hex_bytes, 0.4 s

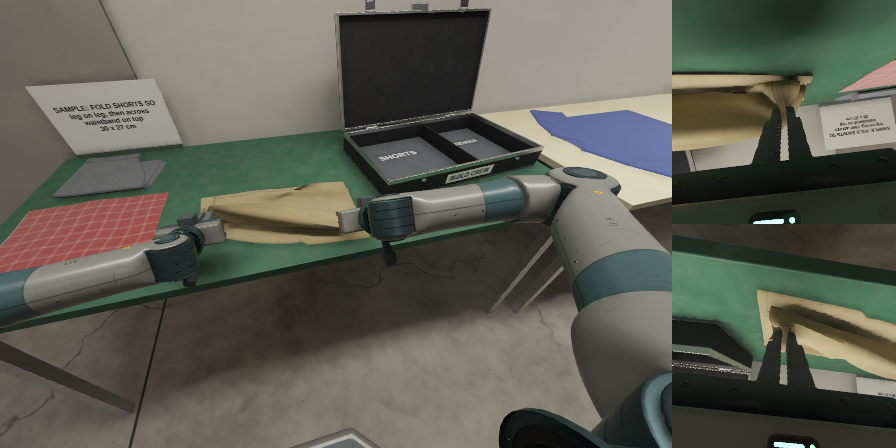R 43 456 512, -19 65 73, -97 0 -25, 9. L -351 464 524, -23 40 89, -97 0 -24, 10. Base. Head -14 43. Camera 525, 0 68 73, 100 0 0

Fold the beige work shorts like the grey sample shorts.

8268018138007E97FCF668148058077ED7E67F5F54800800800800800
